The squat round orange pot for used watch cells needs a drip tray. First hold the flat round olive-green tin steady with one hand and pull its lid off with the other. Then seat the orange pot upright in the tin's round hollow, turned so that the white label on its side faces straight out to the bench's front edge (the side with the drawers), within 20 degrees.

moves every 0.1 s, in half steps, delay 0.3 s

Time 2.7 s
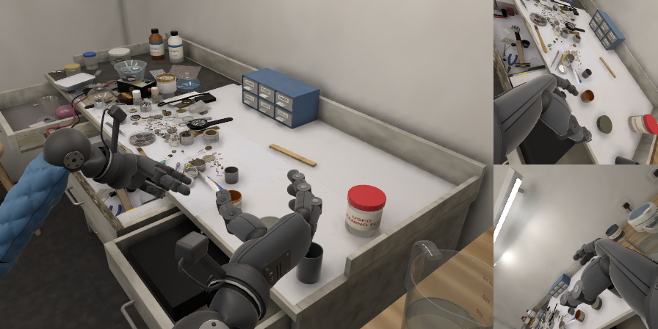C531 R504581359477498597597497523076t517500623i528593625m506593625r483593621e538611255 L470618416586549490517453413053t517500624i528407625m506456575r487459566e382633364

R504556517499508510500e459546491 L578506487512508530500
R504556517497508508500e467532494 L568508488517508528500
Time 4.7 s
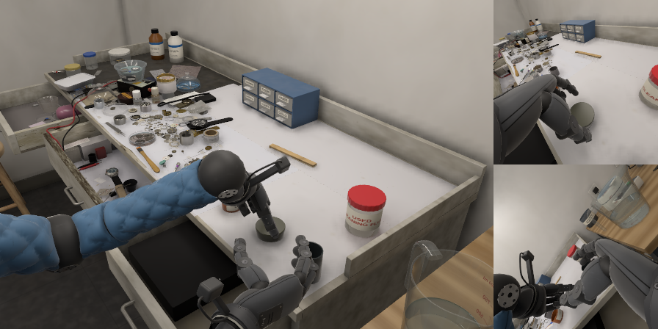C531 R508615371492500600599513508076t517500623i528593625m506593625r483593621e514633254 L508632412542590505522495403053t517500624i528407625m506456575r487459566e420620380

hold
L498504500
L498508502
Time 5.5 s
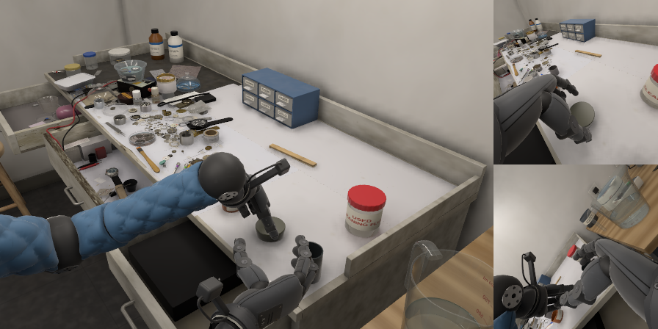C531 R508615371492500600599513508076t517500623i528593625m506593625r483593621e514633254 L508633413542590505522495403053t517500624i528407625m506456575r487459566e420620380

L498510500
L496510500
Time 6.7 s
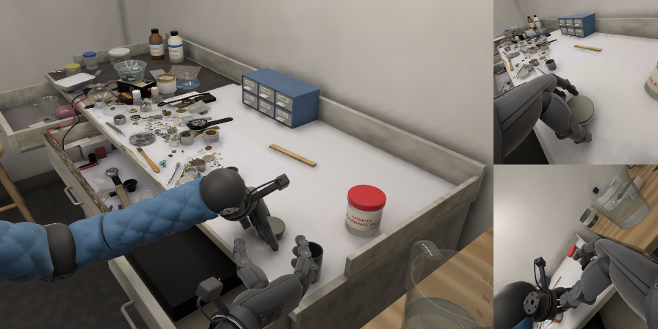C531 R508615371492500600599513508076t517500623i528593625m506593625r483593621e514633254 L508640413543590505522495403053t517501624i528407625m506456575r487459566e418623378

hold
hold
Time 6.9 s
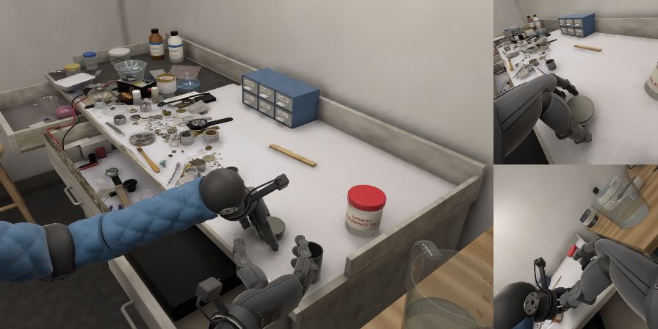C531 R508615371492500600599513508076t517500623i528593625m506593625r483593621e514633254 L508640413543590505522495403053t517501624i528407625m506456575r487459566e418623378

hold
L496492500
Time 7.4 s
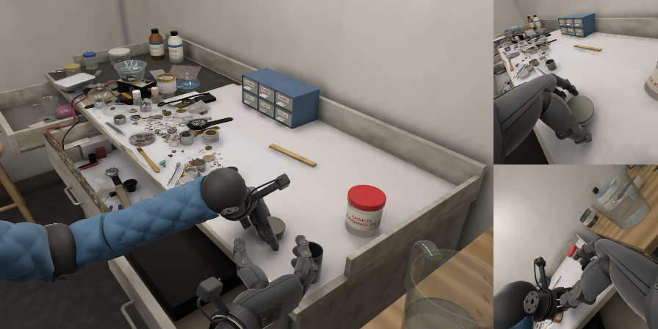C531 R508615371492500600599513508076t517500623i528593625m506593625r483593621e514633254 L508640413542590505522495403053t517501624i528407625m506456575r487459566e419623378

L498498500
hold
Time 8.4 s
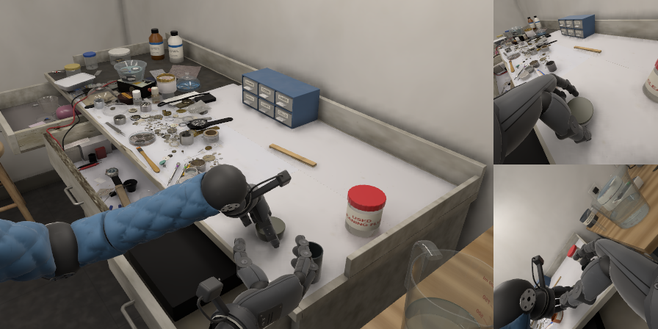C531 R508615371492500600599513508076t517500623i528593625m506593625r483593621e514633254 L509639413542590505522495403044t517496624i527414625m506456575r487459566e419622378

Lt501492500i499510499m500500497r500500498
Lt502485499i499518498r500500497
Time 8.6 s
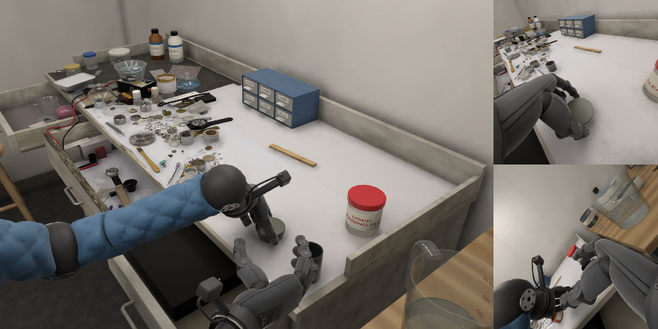C531 R508615371492500600599513508076t517500623i528593625m506593625r483593621e514633254 L509639413542590505522495403038t517491624i527419625m506456575r487459566e419622378

L496496500t502482498i499518497m500500497r500500497
L496484500t502480498i499519497m500500497r500500497
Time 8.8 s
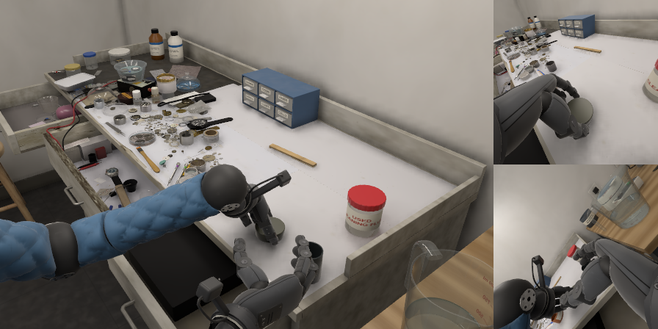C531 R508615371492500600599513508076t517500623i528593625m506593625r483593621e514633254 L509638413542590505522495403037t516490624i527418625m506456575r487459566e419622378

L496468498m500500497r500500497
L495448491m500500497r500500497
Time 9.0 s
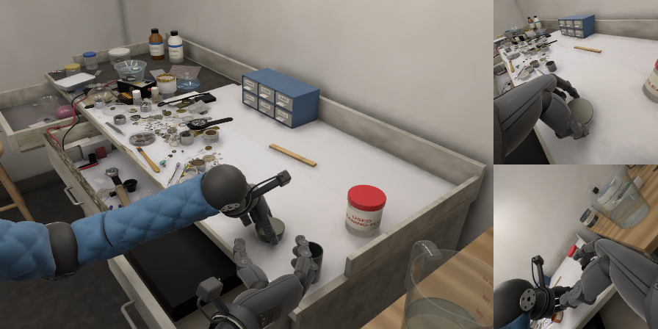C531 R508615371492500600599513508076t517500623i528593625m506593625r483593621e514633254 L509638413542590505522495403036t516491624i527420625m506456572r487459564e419622378

L492430483498502502500m500500497r500500497
L488420470
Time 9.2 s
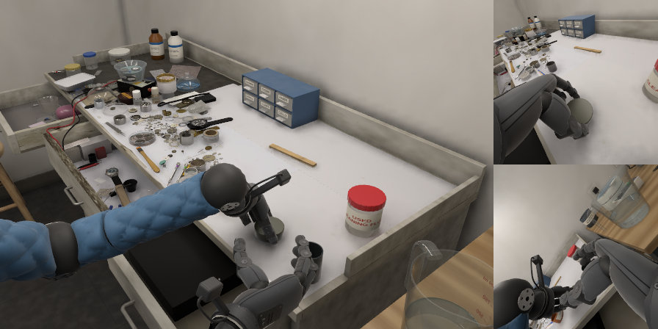C531 R508615371492500600599513508076t517500623i528593625m506593625r483593621e514633254 L509637413542590505522495403036t516490624i527420625m506456571r487459563e420622378

R498498502 L485420460t504481498m500500497r500499498e531474510
R497498512 L487438458500500500500e522470517
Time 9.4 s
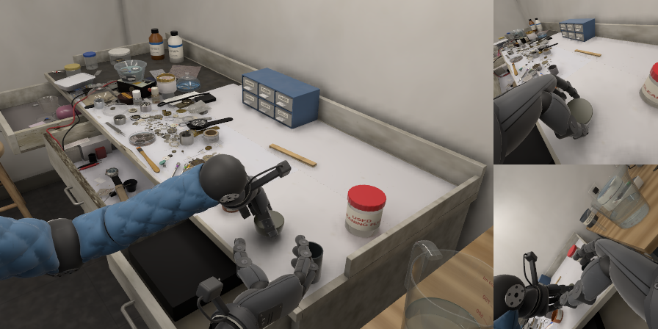C531 R508615371492500600599513508076t517500623i528593625m506593625r483593621e514633254 L508630411542590505522495403036t515490624i527420625m506456569r487459560e422620380

R495498526 L490456465m500500497r500499498e496432550
R494498535e506478533 L488468470e480408564
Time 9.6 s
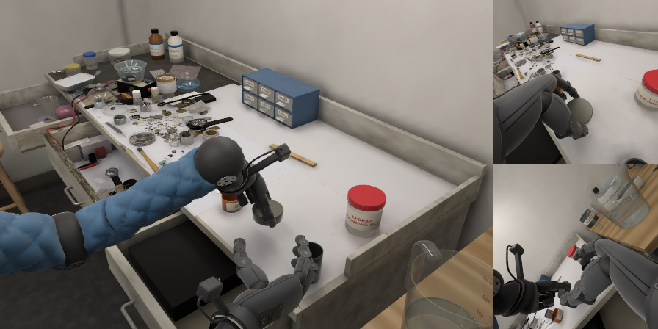C531 R508615371492500600599513508076t517500623i528593625m506593625r483593621e514633254 L507621407542591504521495402036t515490624i527420625m506456567r487459559e425617381

R491496555e517454555 L485476478e484420548
R489498575e507444571 L488482480e494444530
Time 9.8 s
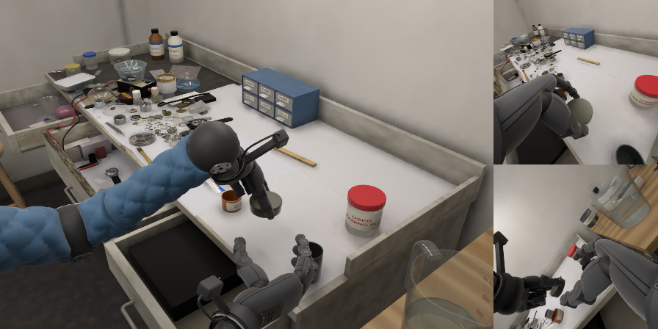C531 R508615372492500600599513508076t517500623i528593625m506593625r483593621e514632255 L506616404542591505521495402036t516490624i527420625m506456566r487459558e425615382

R491498575 L491490489e502468514
R490498563e468476548
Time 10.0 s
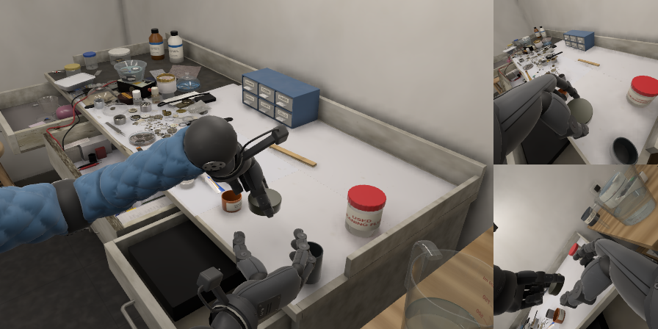C531 R507614376492500600599513508076t517500623i528593625m506593625r483593621e514630259 L505612400542591505521496402036t516490624i527420625m506456564r487458557e423605390

R494496546e466488532 L496498498
R494498530e475492521
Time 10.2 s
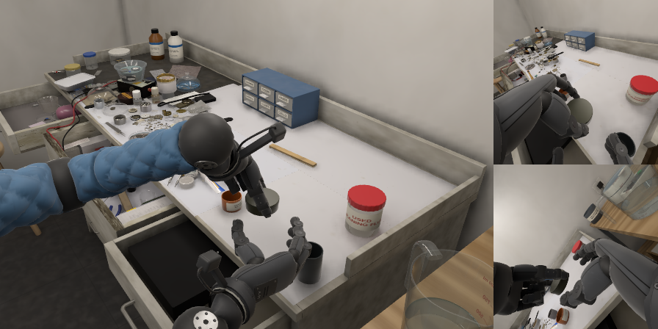C531 R507614384492499600599513508076t517500623i528593625m506593625r483593621e514624267 L504610398542591505521495402036t516490624i527420625m506456564r487458557e421599393

R496500514e489496511 L498498500
hold
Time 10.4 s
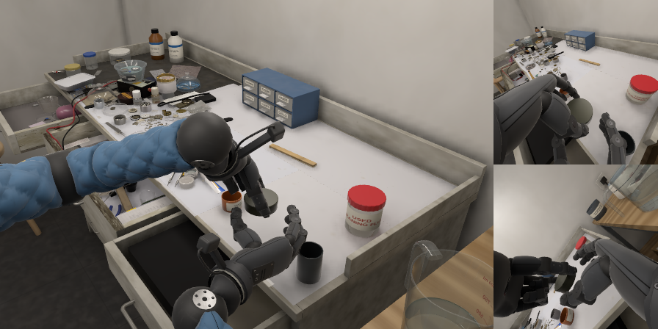C531 R506614392492499600599513508076t517500623i528593625m506593625r483593621e511622272 L504610398542591505521495402036t516490624i527420625m506456564r487458557e421597394

hold
hold
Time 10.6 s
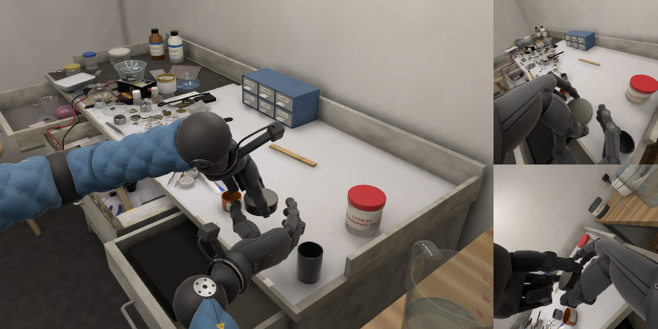C531 R506614396492500600599513508076t517500623i528593625m506593625r483593621e508621275 L504610397542591504521495402036t516490624i527420625m506456564r487458557e421597394

R494500497
R493502495t500504500i500499499m500497500r500498500
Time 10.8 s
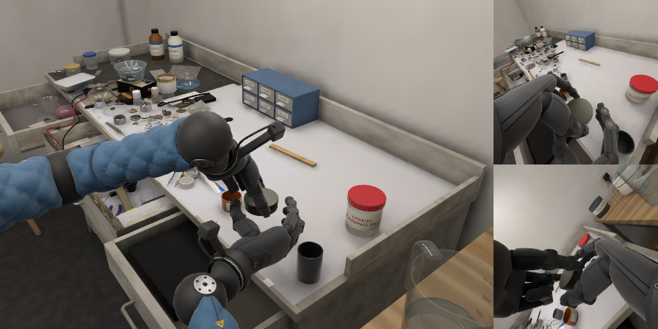C531 R506614396492500600599513508076t517500623i528593625m506593625r483593621e507621275 L504610397542591504521495402036t516490624i527420625m506456564r487458557e421597394

Rt500510500i499494499m500492500r501492500
Rt500513500i499489500m500488500r501488500
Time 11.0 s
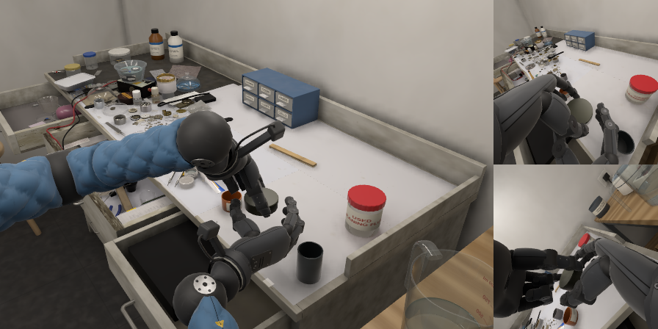C531 R506614396492500600599513508076t517500623i528593625m506593625r483593621e507621275 L504610397542591504521495402036t516490624i527420625m506456564r487458557e421597394

Rt500512500i499487500m500488500r501488500
Rt500511500i499487500m500488500r501488500
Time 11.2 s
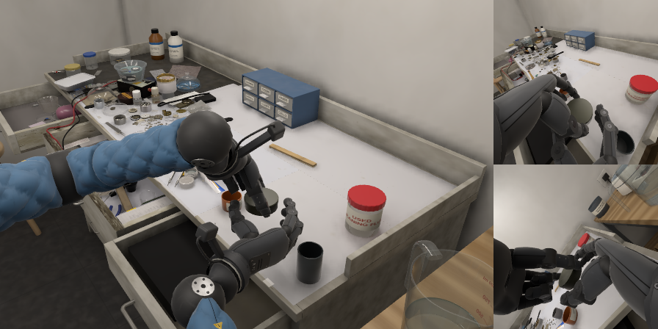C531 R505615395492500600599513508072t517503623i528592625m506591625r483592621e507621275 L504610397542591504521495402036t516490624i527420625m506456564r487458557e421597394

Rt500501500i500499500m500501500r500496500
Rt501508500i500496500m500502500r500499500
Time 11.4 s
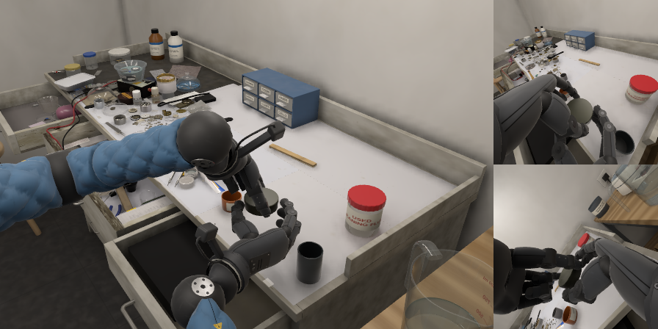C531 R505615395492500600599513508056t517511623i527584625m506583625r484583621e507621275 L504610397542591504521495402036t516490624i527420625m506456564r487458557e421597394

Rt502516498i499492499m500501499
Rt502518498i499490499m500497499
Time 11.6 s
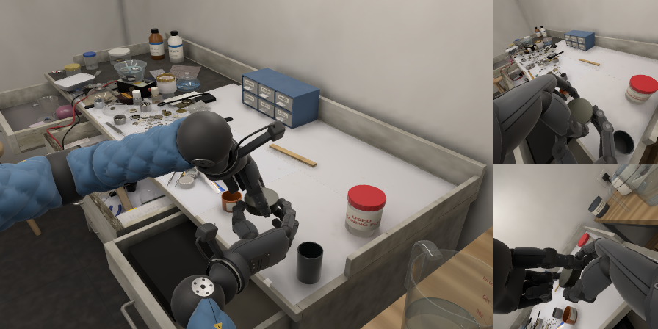C531 R505615395492500600599513508050t516512624i527582625m506576625r485576621e507621275 L504610397542591504521495402036t516490624i527420625m506456564r487458557e421597394

Rt502519497i499487499m500495499r500499500
Rm500495499r500497500
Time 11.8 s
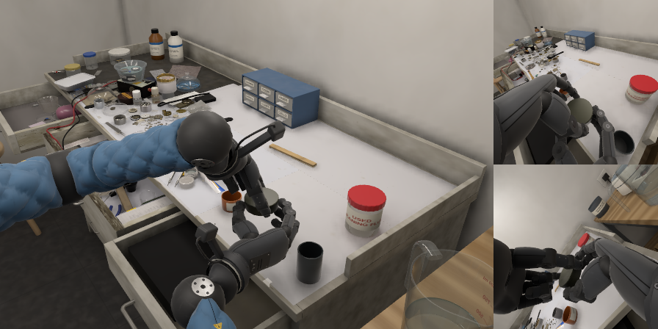C531 R505615395492500600599513508052t516512624i527582625m506579625r485577621e507621275 L504610397542591504521495402036t516490624i527420625m506456564r487458557e421597394

Ri499486499 L496496500
Ri499485498 L496492500
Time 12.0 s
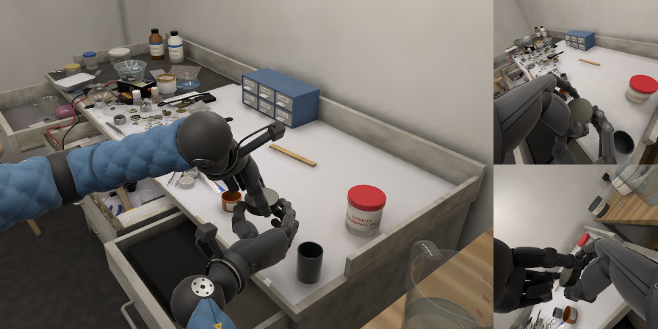C531 R505615395492500600599513508049t516514623i527583625m506577624r485577621e507621275 L504610398542591504521495402036t517490624i527420625m506456564r487458557e421597394

Rr500499500 L496490500e506488503
L496488500e505484505
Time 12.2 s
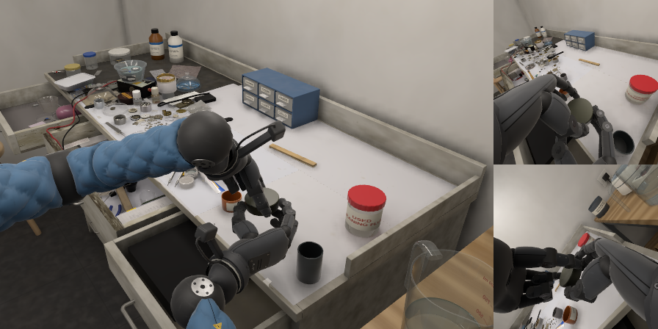C531 R505615395492500600599513508047t516515623i527583625m506574623r485575621e507621275 L504610398542591504521495402036t517490624i527420625m506456564r487458557e421597394

L494482501e505482505
L496476501e507476507
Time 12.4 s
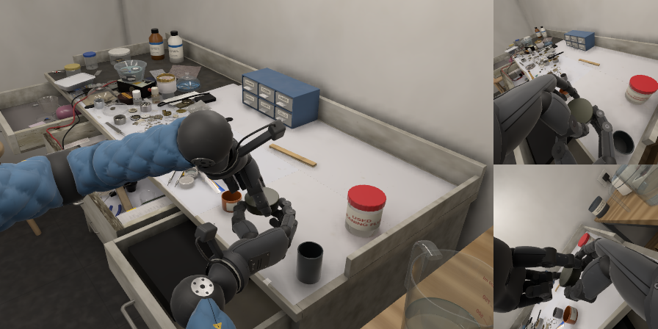C531 R505614395492500600599513508047t516515623i527583625m506573623r485574621e507621275 L504609397542591504521495402036t517490624i527420625m506456564r487458557e421596394

L496468500e509462509
L496462500e509456509
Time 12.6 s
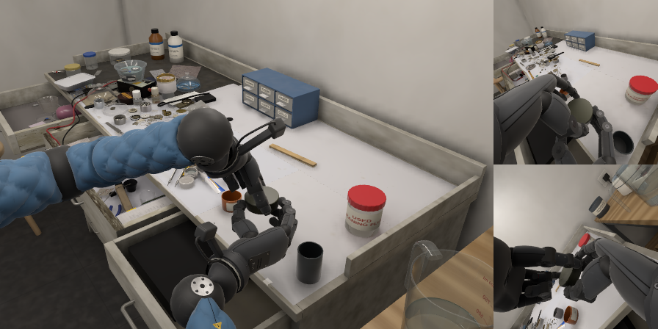C531 R505614395492500600599513508047t516515623i527583625m506573623r485574621e507621275 L504608397542591504521495402036t517490624i527420625m506456564r487458557e421595395

L496474500e507472505
L496492500
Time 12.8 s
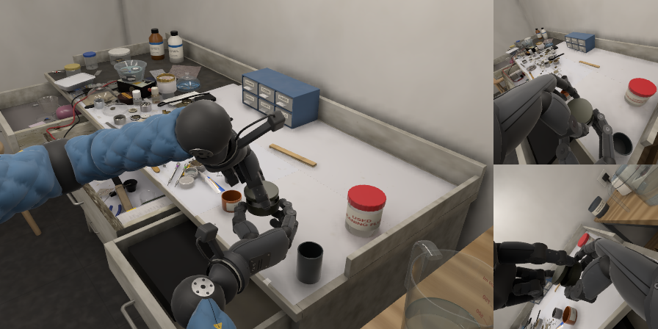C531 R505615395492500600599513508046t515515623i527583625m506573623r485574621e507621275 L504604398542591504521495402036t517490624i527420625m506456564r487458557e421590396

hold
Rt504517498
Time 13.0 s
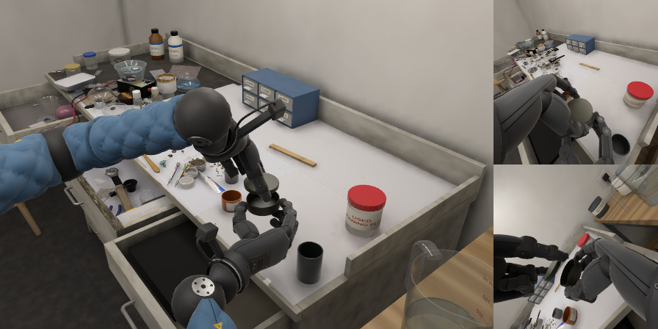C531 R505615395492500600599513508046t515515623i527583625m506573623r485574621e507621275 L504601398542591505521495402036t517490624i527420625m506456564r487458557e421587397

L500500502
L516508516e512486501
L537518531500500502500e522482499
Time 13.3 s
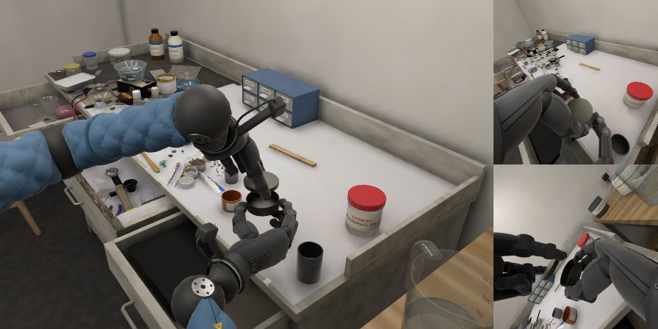C531 R505615395492500600599513508046t515515623i527583625m506573623r485574621e507621275 L504601397542591504521495402036t517490624i527420625m506456564r487458557e421586397

L553524547499500506500e541490491
L566530554499500510500e559496483
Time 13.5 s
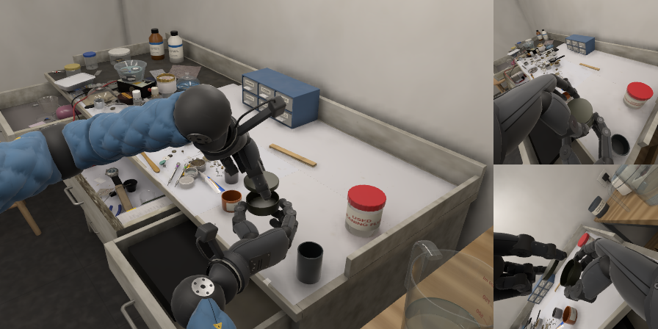C531 R505615395492500600599513508046t516515623i527583625m506573623r485574621e507621275 L504601398542591504521495402036t517490624i527420625m506456564r487458557e421586397

L570536557499500510500e569498476
L570540557501500510500e572498471
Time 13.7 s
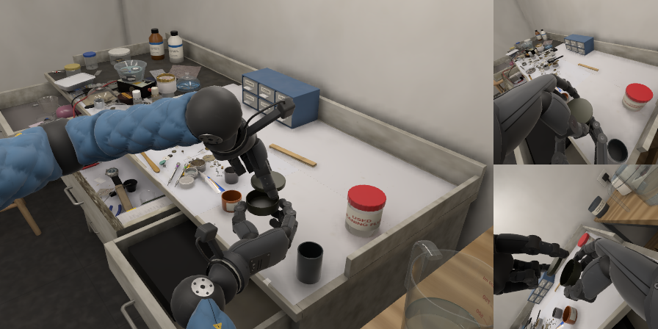C531 R505615395492500600599513508046t516515624i527583625m506573623r485574621e507621275 L508603401541591504522495402036t517490624i527420625m506456564r487458557e423584397

L566546556501500510500e577498465
L562552552501500510500e580502457
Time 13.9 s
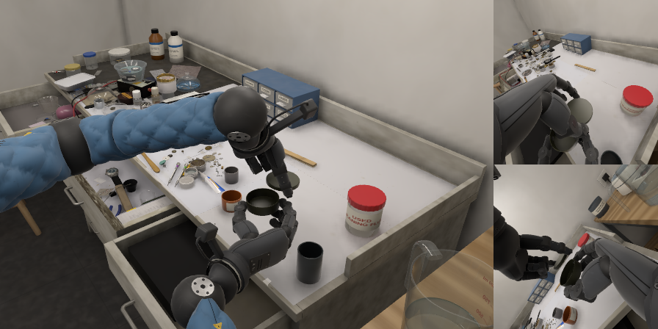C531 R505615395492500600599513508046t516515624i527583625m506573623r485574621e507621275 L516607407537593504522495403036t516490624i527420625m506456564r487458557e429583396

L553564543501500510500e581512450
L540576531501502510500
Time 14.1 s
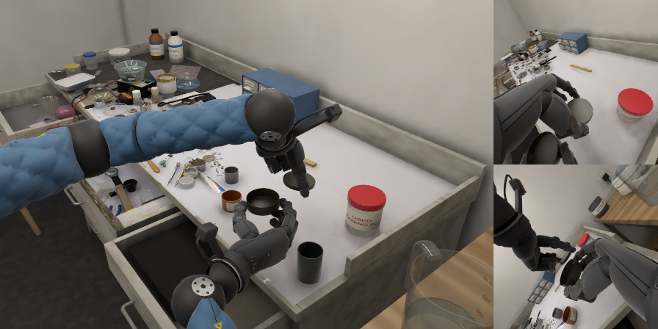C531 R505615395492500600599513508046t516515624i527583625m506573623r485574621e507621275 L524611414533594503522496403036t516490624i527420625m506456564r487458557e436583393

L522576519501502506500
L505564507501500504500
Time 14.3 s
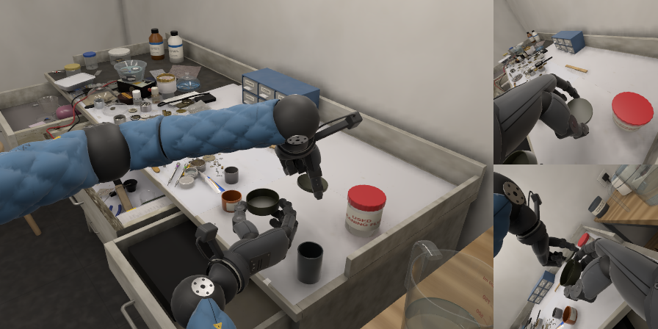C531 R505615395492500600599513508046t516515624i527583625m506573623r485574621e507621275 L533619421527596503522497403036t517490624i527420625m506456564r487458557e448584386

L498550500
L498534498
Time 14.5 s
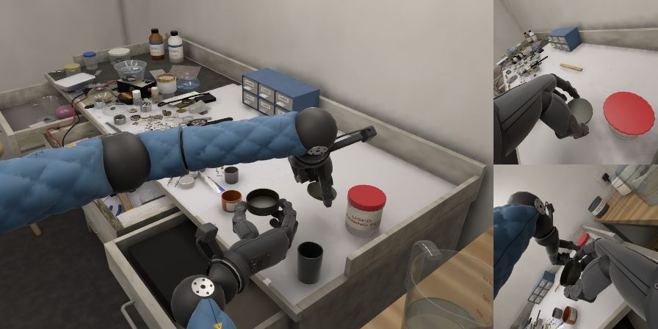C531 R505615395492500600599513508046t516515624i527583625m506573623r485574621e507621275 L537628424523597502522497402036t517490624i527420625m506456564r487458557e452586382

L496522500
L494514499t503486499i499515498r500499500
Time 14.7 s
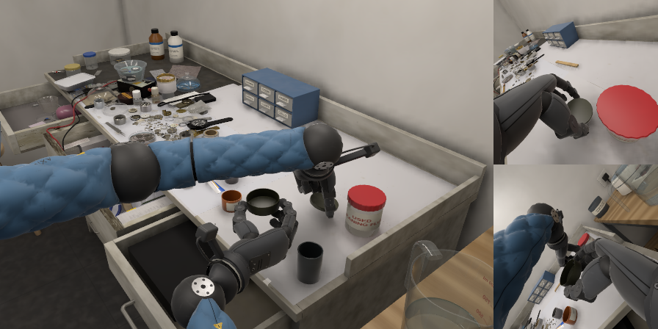C531 R505615395492500600599513508046t516515624i527583625m506573623r485574621e507621275 L537633425522598503522498402036t517490624i527420625m506456564r487458557e453587381

Lt501495500i499505500
Lt500501500i500499500r500501500
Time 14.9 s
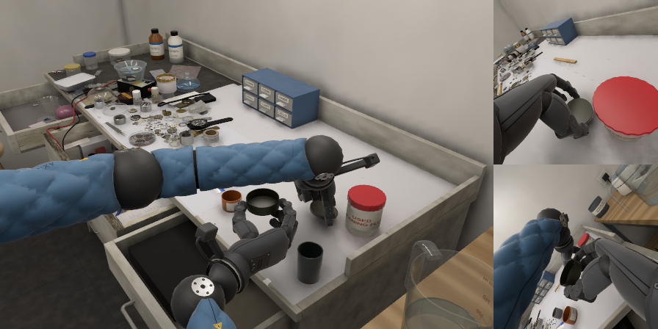C531 R505615395492500600599513508046t516515624i527583625m506573623r485574621e507621275 L538638425522598503522498402036t517490624i527420625m506456564r487458557e454589380

Lt500501500i500499500r500501500
Lt500501500i500499500
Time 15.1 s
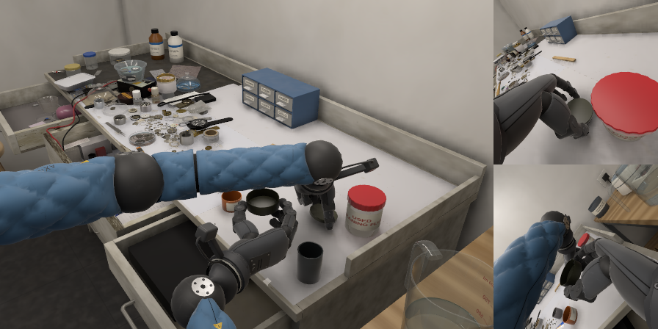C531 R505615395492500600599513508046t516515624i527583625m506573623r485574621e507621275 L538640425522598503522498402036t517490624i527420625m506456564r486458557e454590380

Lt500502500i500498500
Lt500505500i501494500m500500502r500500502
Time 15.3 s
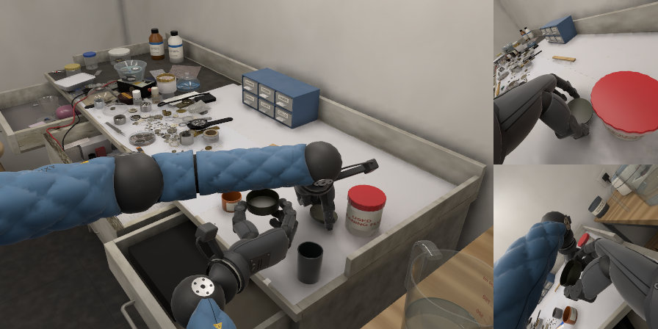C531 R505615395492500600599513508046t516515624i527583625m506573623r485574621e507621275 L538639425522598503522498402038t517491624i527418625m506456564r487458557e454590380

Lt500505500m500500506r500501505
Lt500502500m500501507r500502506
Lm500501507r500501506
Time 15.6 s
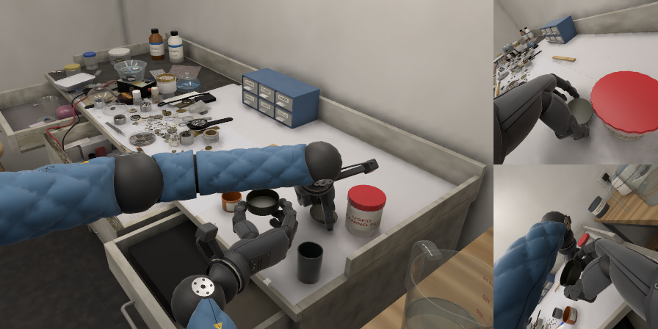C531 R505615395492500600599513508046t516515624i527583625m506573623r485574621e507621275 L538640425522598503522498402040t517492624i527417625m506456564r487458557e454590380

Lm500500505r500500505
hold
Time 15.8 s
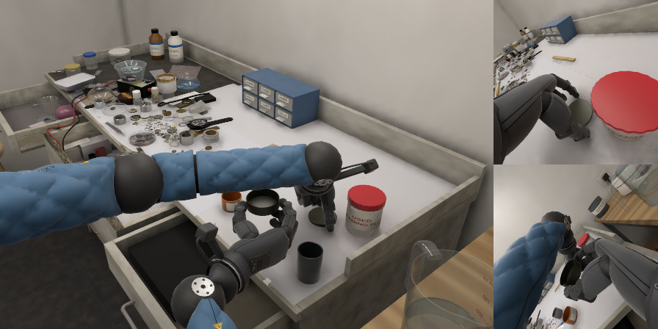C531 R505615395492500600599513508046t516515624i527583625m506573623r485574621e507621275 L538640425522598503522498402045t516496624i527413625m506456566r487459559e454590380

Lm500499502r500500502
Lm500500501
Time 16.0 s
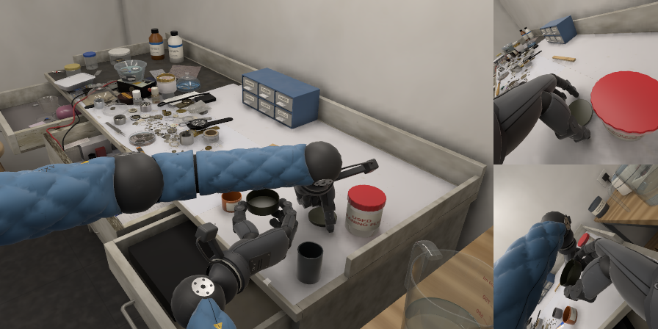C531 R505615395492500600599513508046t516515624i527583625m506573623r485574621e507621275 L538639425522598503522498402045t516496624i527412625m506457571r487460563e454590380

hold
Rt504517497
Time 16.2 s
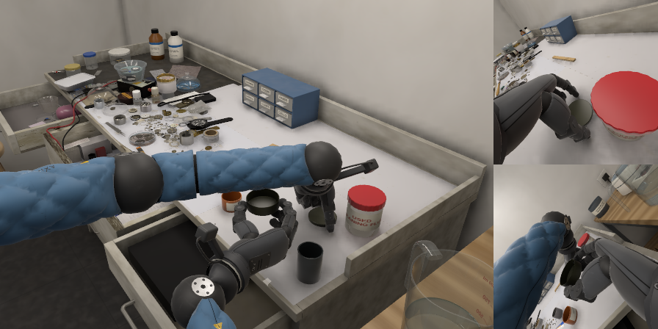C531 R505615395492500600599513508046t516515624i527583625m506573623r485574621e507621275 L538639425522598503522498402046t516496624i527412625m506456574r487460566e454590380

hold
L494498497
L492500497
hold
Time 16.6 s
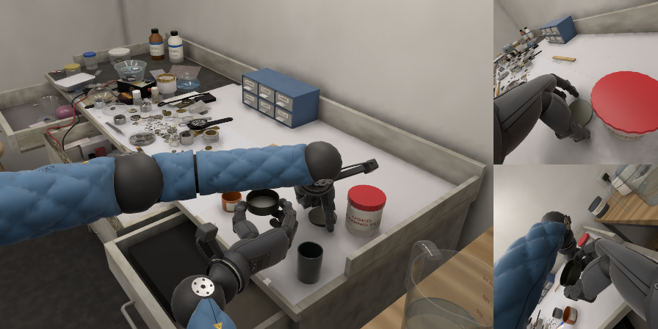C531 R505615395492500600599513508046t517515624i527583625m506573623r485574621e507621275 L538639425522598503522498402046t516496624i527412625m506456575r487460566e454590380

L494498499
hold
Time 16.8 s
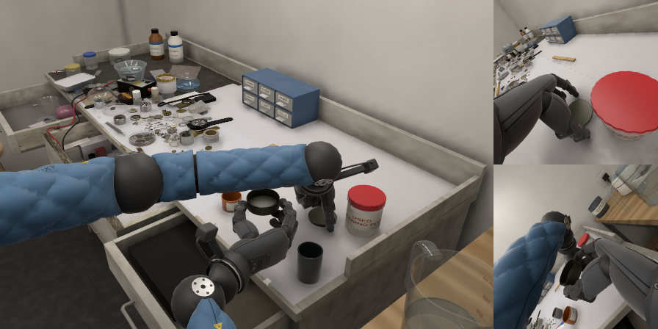C531 R505615395492500600599513508046t517515623i527584625m506573623r485574621e507621275 L538639425522598503522498402046t516496624i527412625m506456575r487460566e454590380

hold
L494472497t500503500i500497500
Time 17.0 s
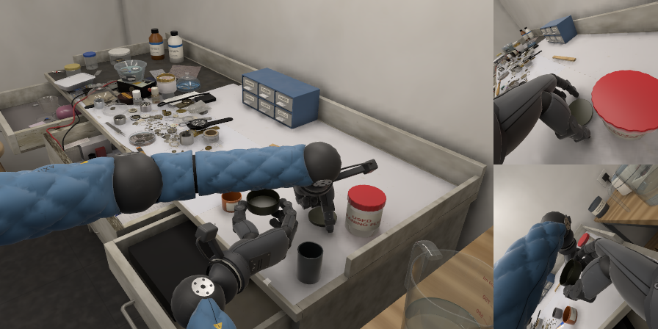C531 R505615395492500600599513508046t518515623i527584625m506573623r485574621e507621275 L537640425522598503522498402046t517496624i527412625m506456575r487460566e454590380

L492442497500500498500
L483420490501500494500
L472412478499500490500e468476530
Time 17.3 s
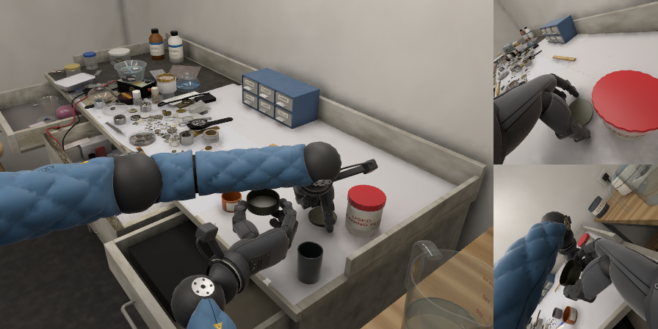C531 R505615395492500600599513508046t518515623i527584625m506573623r485574621e507621275 L537639425522598503522498402046t517496624i527412625m506456575r487460566e454590380

L454418466499500488500e453482537
L439430454499500488500e443494535
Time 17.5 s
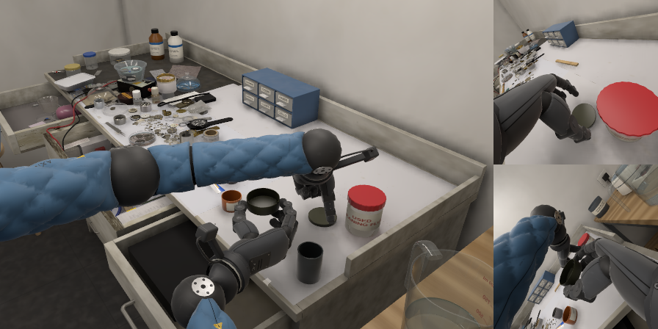C531 R505615395492500600599513508046t518515623i527584625m506573623r485574621e507621275 L537631424523597503522498402049t517498624i528409625m506456575r487460566e453588382

L430442447499500488500e440502531
L426450445499500490500e444504525
